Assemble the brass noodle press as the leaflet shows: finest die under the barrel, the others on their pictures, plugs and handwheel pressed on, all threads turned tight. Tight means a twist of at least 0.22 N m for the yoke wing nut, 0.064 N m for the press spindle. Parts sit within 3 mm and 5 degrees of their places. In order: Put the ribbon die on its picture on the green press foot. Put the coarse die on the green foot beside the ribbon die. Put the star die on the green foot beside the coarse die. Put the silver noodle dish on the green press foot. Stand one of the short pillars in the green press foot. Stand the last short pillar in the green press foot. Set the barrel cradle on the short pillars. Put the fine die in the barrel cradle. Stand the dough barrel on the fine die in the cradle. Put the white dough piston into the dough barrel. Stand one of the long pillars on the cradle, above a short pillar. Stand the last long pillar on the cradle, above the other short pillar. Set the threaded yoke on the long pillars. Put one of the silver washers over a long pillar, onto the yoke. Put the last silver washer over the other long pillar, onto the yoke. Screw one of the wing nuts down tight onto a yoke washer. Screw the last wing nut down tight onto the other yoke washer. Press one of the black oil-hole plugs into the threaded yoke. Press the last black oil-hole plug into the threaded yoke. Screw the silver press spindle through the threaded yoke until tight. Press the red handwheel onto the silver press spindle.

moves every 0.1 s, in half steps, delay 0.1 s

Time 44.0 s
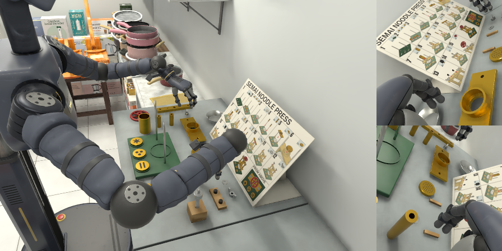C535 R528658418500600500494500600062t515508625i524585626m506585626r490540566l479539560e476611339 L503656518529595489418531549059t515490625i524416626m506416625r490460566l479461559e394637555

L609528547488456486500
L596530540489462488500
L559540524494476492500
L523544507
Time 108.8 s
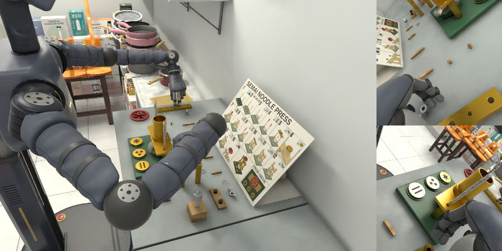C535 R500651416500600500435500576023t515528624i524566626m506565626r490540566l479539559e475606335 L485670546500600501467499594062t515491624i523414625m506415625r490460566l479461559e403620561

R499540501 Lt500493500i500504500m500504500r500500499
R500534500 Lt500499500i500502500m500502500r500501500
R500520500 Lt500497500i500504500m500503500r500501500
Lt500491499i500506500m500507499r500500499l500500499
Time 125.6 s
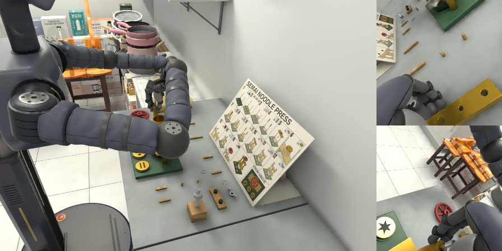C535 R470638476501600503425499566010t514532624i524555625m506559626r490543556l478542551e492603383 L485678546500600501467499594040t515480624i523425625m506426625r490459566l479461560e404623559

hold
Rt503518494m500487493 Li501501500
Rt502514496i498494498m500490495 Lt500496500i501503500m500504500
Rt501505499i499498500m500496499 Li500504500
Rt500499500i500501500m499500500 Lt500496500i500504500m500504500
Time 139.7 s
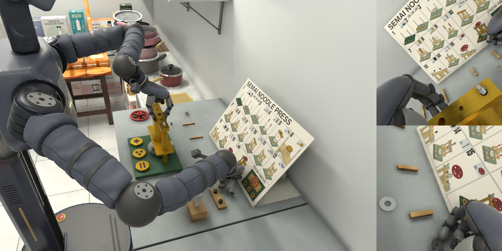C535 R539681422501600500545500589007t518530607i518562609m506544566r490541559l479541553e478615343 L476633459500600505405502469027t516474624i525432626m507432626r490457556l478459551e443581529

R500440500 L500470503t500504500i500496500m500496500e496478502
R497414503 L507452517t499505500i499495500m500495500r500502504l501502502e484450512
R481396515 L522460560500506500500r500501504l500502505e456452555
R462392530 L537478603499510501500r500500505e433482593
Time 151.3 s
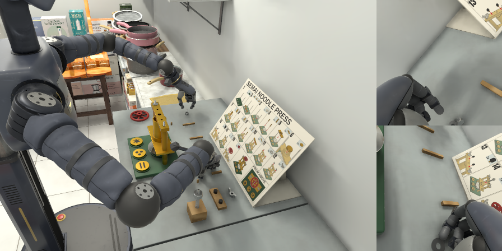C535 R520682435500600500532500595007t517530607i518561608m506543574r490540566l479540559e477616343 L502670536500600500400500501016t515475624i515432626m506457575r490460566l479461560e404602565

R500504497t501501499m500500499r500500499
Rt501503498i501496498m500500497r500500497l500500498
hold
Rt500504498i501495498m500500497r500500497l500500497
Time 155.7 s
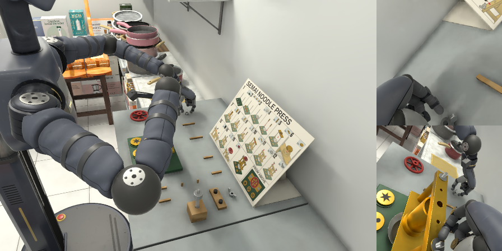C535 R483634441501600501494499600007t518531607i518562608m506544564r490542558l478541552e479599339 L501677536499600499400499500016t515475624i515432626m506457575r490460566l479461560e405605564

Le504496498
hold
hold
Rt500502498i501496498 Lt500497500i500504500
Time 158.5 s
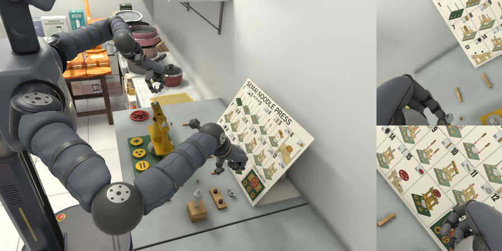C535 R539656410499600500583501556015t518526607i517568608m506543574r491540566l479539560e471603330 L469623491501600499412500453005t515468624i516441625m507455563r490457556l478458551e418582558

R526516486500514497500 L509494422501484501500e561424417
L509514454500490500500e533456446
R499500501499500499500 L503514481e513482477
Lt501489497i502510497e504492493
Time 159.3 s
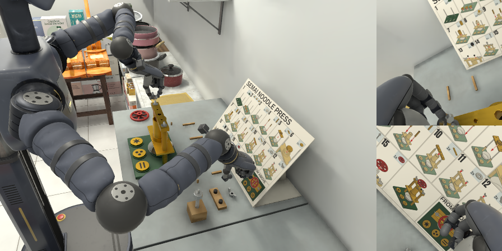C535 R543659407500600500587500548015t518526607i517568608m506543574r491540566l479539560e473604332 L470623476500600500417500444006t515468624i516440625m507455563r490457556l478458551e432566541

Rt500488513i497515514 Lt501494499i501507498m500500502
Rt500475517i498528515
Rt500469512i499531508
Rt499475503i501519501
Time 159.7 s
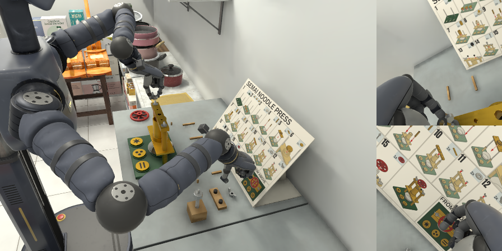C535 R543659407500600500587500549046t518507623i514592624m506543574r491540566l479539560e473604332 L470623476500600500417500444006t515468624i516440626m507455565r490458557l478459552e432566541

Rt498487499i501508499
hold
Rt498498499
L500500500
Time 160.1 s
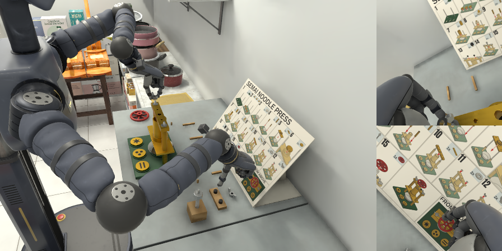C535 R543659407500600500587500549071t516489623i515606624m506543574r491540566l479539560e473604332 L470623476500600500417500444006t515468624i516440626m507455565r490458557l478459552e432566541

L500504500
L503508500
L503510500
L501508501
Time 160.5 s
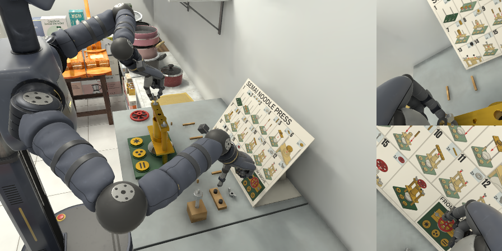C535 R543659407500600500587500549072t515487623i515606624m506543574r491540566l479539560e473604332 L471624476500600500417500444006t515468624i516440626m507455565r490458557l478459552e432567541

L500508500
L500508500
L500510500
L500510500
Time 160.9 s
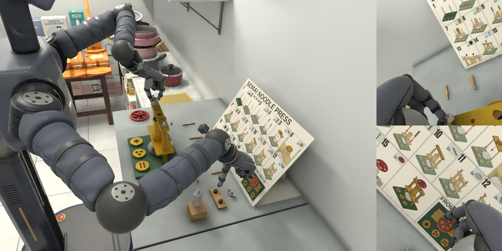C535 R543659407500600500587500549072t515487623i515606624m506543574r491540566l479539560e473604332 L471626476500600500417500444006t515468624i516440626m507455565r490458557l478459552e432568541

L499510499
L499508499
hold
L499502501
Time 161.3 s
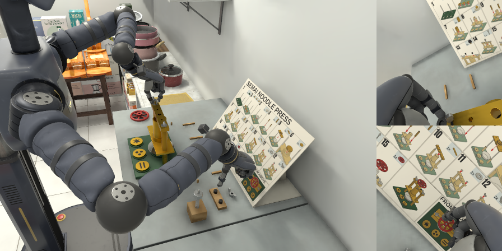C535 R543659407500600500587500549072t515487623i515606624m506543574r491540566l479539560e473604332 L471628476500600500417500444006t515468624i516440626m507455565r490458557l478459552e433569541

Lt500493498i501508498
Lt501491497i502509497m500500499
Rt501510502i500496501 L501502499t500493498i501507498
Rt500518502i499488502 L502500489t500498499i500502499
R499498501t500516501i500488501 L500496476t500501500i499499500m500500501
Rt500512500i500487500 L491494465t500504501i499498500
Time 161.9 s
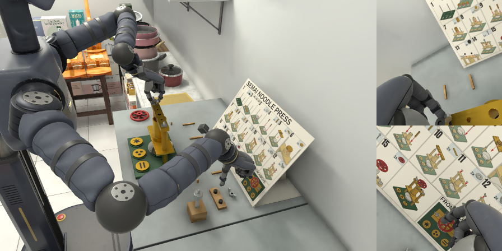C535 R543659407500600500587500549060t515497624i515600625m506543574r491540566l479539560e473604332 L471628475500600500417500444005t515467624i516440625m507455564r490458557l478459552e434569540

R500502500t500512500i500489500 L478492464t500506501i500497500e512474468
R500524500t500515500i500488500 L465494476t500506500i500498499e500460479
R499546499t500514500i500488500 L457498491500502500500t500511500i500491499m500501503r500501504l501501503e494468492
R499552499t500510500i500488500 L458500508t500509500i500492499m500501504l500501503
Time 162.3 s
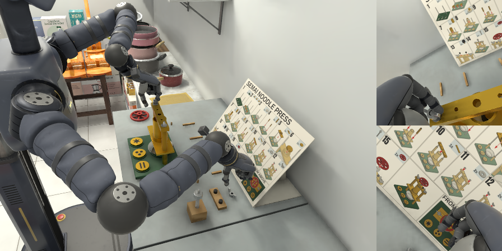C535 R544662407500600500587500549031t515517625i515581625m506543574r491540566l479539560e473605332 L466627469501600500417500444015t515473624i515431626m507455565r490458557l478459552e436564534

R499544501t500503500 L464500522i501494499m499500506
R499526501t500502499 L479500535t500502500i500497499m499500506r500500502l500500502
Rt500501500i500497500 L495500541500500500500r500500502
Rt500502499i500496499 L513500539i498498500r500500502l501500502
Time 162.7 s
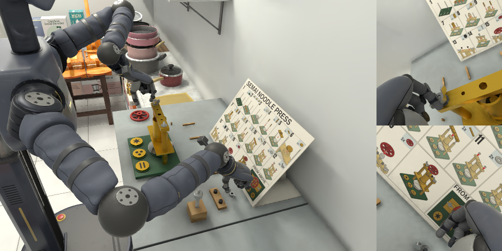C535 R543670407500600500587500549019t515523624i515572625m506543574r491540566l479539560e473608333 L460627473501600499416500446025t515481625i517426625m506456572r490459562l478460556e433563537

Rt501508498i501491498m500500498r499500498l500501498 L527502533m500500501r500500502
Rt500501500i500498500m500500501r499500500l500501500 L538502515i498496500r500500502l500500502
Rt500504500i500496500m500500499r500500499l500500499 L541502496500502500500r500500502l500500502
Rt500498501i500501501m500500501r500500501l500500501 L533502478i499497501
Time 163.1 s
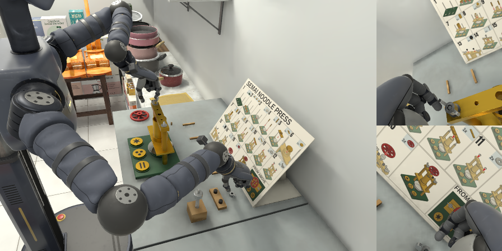C535 R543670407500600500587500549013t515527623i516567625m507543574r490540565l478539559e473608333 L466627478501600499416500446025t515481625i515425624m506456574r490459564l478460558e429565542

Rt500505499i500494499m500500499r500500499l501500499 L521500468r500501501
Rt499497501i499503501m500500501r500500501l501500501 L507498463500500500500r500501501l501501501
L491500465500502500500i500501500e518490468
Rt500496501l500500501 L476500473i501503500
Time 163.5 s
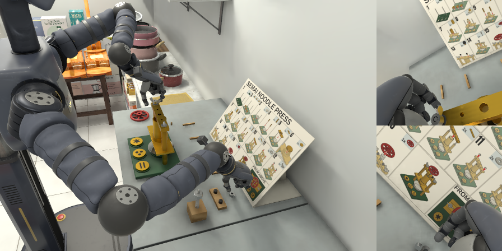C535 R543670407500600500587500549012t515528624i515566625m507543573r490540565l479539559e473608333 L469627471500600500416500446027t515481625i514421626m506456574r490460566l479461560e434565537

Rt500499500i500501500 L465500482i501505500
L460500499500502500500i501506500
L463500515i501508500
L472500531i500509499
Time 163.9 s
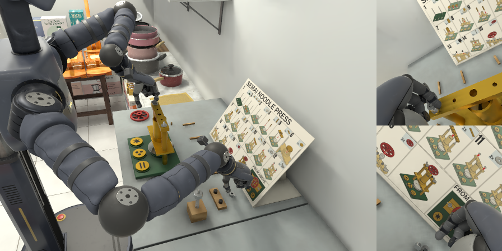C535 R544670407500600500587500549015t515525624i515568626m507543574r490540566l479539560e473608333 L463627468501600499415501448028t515481625i516421626m506456574r490460566l479461560e435563534

L485500540499500501500
L502502542500502503500
L519502539
L532502524500500500500i499497500
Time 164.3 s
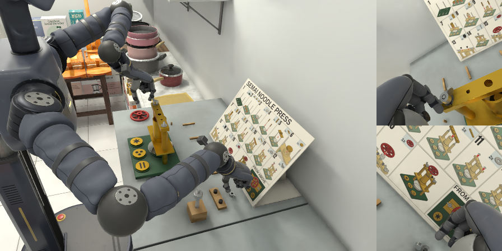C535 R543670407500600500587500549015t515526624i515568626m507543574r490540566l479539560e473608333 L461627476500600499414500449022t515481625i516431625m506456574r490460566l479461560e430564541

L540502509i499495501
L539502492500500500500i499493501
L531500477500502500500i499493501e519494476
L517500467
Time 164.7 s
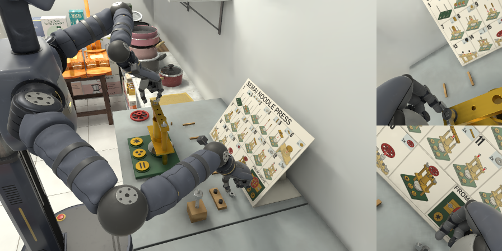C535 R543670407500600500587500549015t515526624i515568626m507543574r490540566l479539560e473608333 L468627477500600499414499449024t515481625i515428625m506456574r490460566l479461560e430566543

L501500460i500497500
L484500464500502500500i500499500
L473500473
L464500489500502500500i501503500
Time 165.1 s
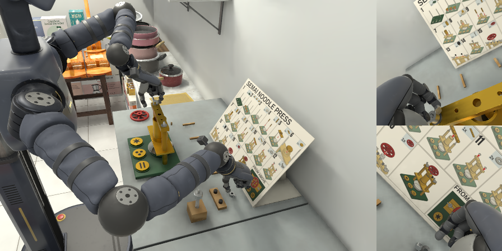C535 R543670407500600500587500549015t515526624i515568626m507543574r490540566l479539560e473608333 L467627469500600499413500450028t515481625i514420626m506456574r490460566l479461560e434565536

L461500505i501506500
L466500520500502500500i501507500
L475500534i499508499
L491500543500502500500i499505499
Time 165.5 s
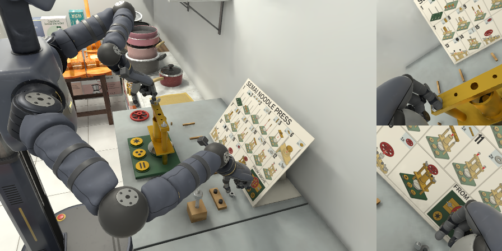C535 R544670407500600500587500548015t515526624i515568626m507543574r490540566l479539560e473608333 L461627470500600499412500452026t515481625i516424626m506456574r490460566l479461560e434564537

L507500544i499503499
L522502533i499500500
L535502521501500501500i498498500
L540502504i498496501e503500497
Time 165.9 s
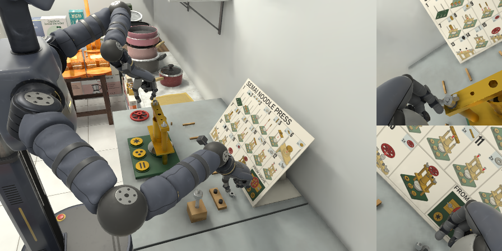C535 R543670407500600500587500549015t515525624i515568626m507543574r490540566l479539560e473608333 L463627478500600500412500453022t515481625i516432624m506456574r490460566l479461560e428566544

L538502488i499494501e513496485
L525500472i499494501
L512500463500502500500i500495501
L497500462i500496500
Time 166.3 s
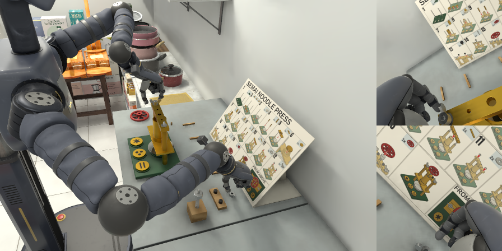C535 R543670407500600500587500549015t515525624i515568626m507543574r490540566l479539560e473608333 L469627476500600500412500453024t515481625i514427625m506456574r490460566l479461560e430565542

L481500467
L469500478i501502500
L463500491500502500500i501504500
L462500509i501507500
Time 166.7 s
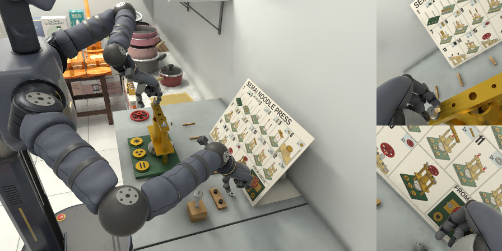C535 R544670407500600500587500549015t515525624i515568626m507543574r490540566l479539560e473608333 L465627469500600500411500454028t515481625i514419626m506456574r490460566l479461560e434565536

L467500524500502500500i501508499
L479502538i500509499
L494500543i499505499
L512500540e471500536
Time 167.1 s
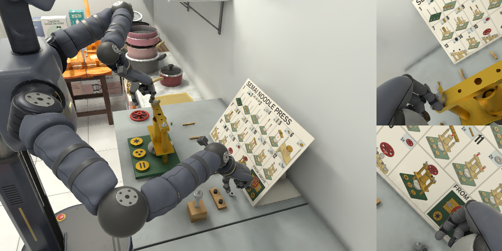C535 R543670407500600500587500548015t515525624i515568626m507543574r490540566l479539560e473608333 L460627473500600500410500456024t515481625i517428625m506456574r490460566l479461560e431565541

L527502533500500500500i498499500
L538502515i498496501
L541502499i498495501
L532502483i499494501
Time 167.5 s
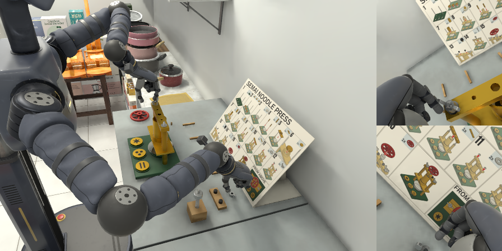C535 R543670407500600500587500549015t515525624i515568626m507543574r490540566l479539560e473608333 L465628478500600500410500456023t515481625i515430625m506456574r490460566l479461560e427566546

L520500472i500495500
L509500478500502500500i500496500
L502500489
hold
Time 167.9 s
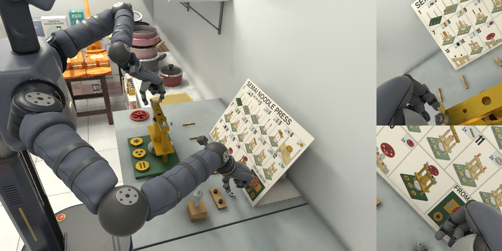C535 R543670407500600500587500549015t515525624i515568626m507543574r490540566l479539560e473608333 L469628474500600500410500456026t515481625i514424625m506456574r490460566l479461560e431566542

Li501500500
R500502500 L501500501t500495500i501500500
R500518500 L506502508t500494500
R500534500 L511502515
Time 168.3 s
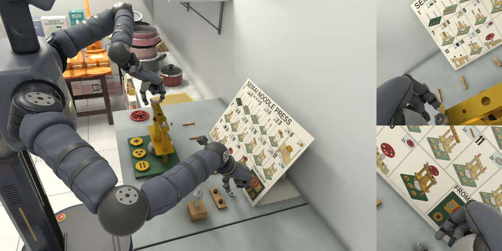C535 R543670407500600500587500549015t515525624i515568626m507543574r490540566l479539560e473608333 L469628474500600500410500456024t515478625i515423625m506456574r490460566l479461560e431566542

R499538501 L506502514t500496500
R499534501 L502502507t500496500
R500520500 Lt500496500
L500500500500502500500t500497499i500505500
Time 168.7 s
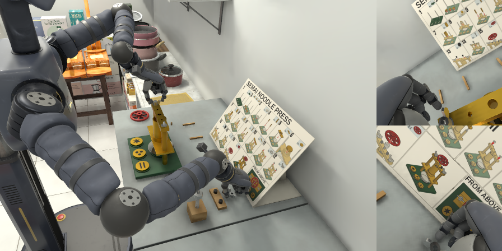C535 R543678407500600500587500549015t515525624i515568626m507543574r490540566l479539560e473611334 L470628476500600500410500456018t515473625i515423625m506456574r490460566l479461560e430567543

L500500500500516500500t500498500i500503500
L500500500500536500500i500511500
Ri500501500 L500500500500556500500t500498499i500504499e459510546
L500500500500570500500t500491497i501509498m500500498r500499498l500500498
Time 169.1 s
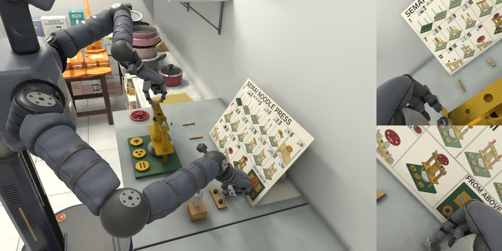C535 R544678407500600500587500549015t515525624i515568625m507543574r490540566l479539560e473611334 L470628476500600500404500474012t516470624i515430626m506456574r490460566l479461560e427568546

L500498500500576500500t501486496i502513497m500500497r500500497
L501498501499578499500t500487497m500500497r500500497l501500497
Ri500501500 L501498501499580499500t500490498i501507499m500500497r500500497e450524541
L501500499499580499500t500495499i500501500m500500497r500500497l501499497
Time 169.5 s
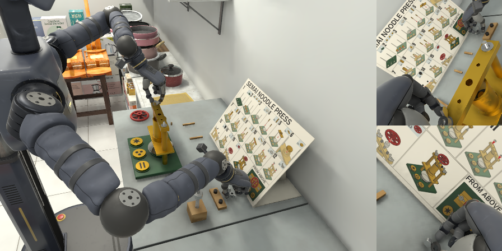C535 R543678407500600500587500549015t515526624i515568625m507543574r490540566l479539560e473611334 L470628476499600500404499529005t516466623i516436624m506456571r490460563l479461557e416573557

L501500499500578500500t499494498i500502499m500500497r500500497
L501500499499578501500t500493498m500500497r500500497l500500498
L501500499499578501500t500490498i501506499m500500497r500500497l500500498
L503500497499578499500t500488497i501509498m500500497l500500498
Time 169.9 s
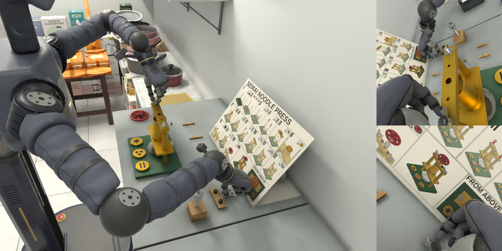C535 R543678407500600500587500549015t515525624i515568625m507543574r490540566l479539560e473611334 L470628477499600500436499576005t516465623i515435624m506456567r490460559l479461554e411578561

L503500497499580499500t500487496i502510497m500500497r500499498l500499498
L500500497499580501500t499490497i501506498m500499498e537528480
Ri499501500 L500502497499580501500t499493498i501503499l500499499
L498502496500580500500t498496499i500501500r499498499l500499499
